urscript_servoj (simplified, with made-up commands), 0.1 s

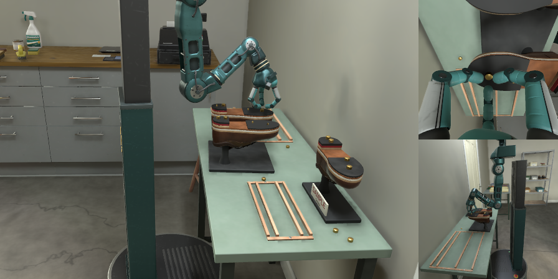R joints -7 -3 134 -27 -100 -141, 376 -5 186, 4 6 -100, -74 68 1, 20, tips 0 -19 137, 16 9 136, -16 9 137. Torso joints 778. Base. Camera -193 -1381 657, 23 89 -39, 97 -24 3
servoj([-0.1251, -0.0538, 2.3463, -0.4746, -1.7410, -2.4627])
rq_move(220)
set_thumb([0.000, -0.019, 0.137])
set_index([0.016, 0.009, 0.136])
set_middle([-0.016, 0.009, 0.137])
set_torso([0.778])
set_base([0.000, 0.000, 0.0000])

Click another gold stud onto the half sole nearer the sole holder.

servoj([-0.1083, 0.0667, 2.2926, -0.4932, -1.8111, -2.4979])
set_index([0.015, 0.008, 0.136])
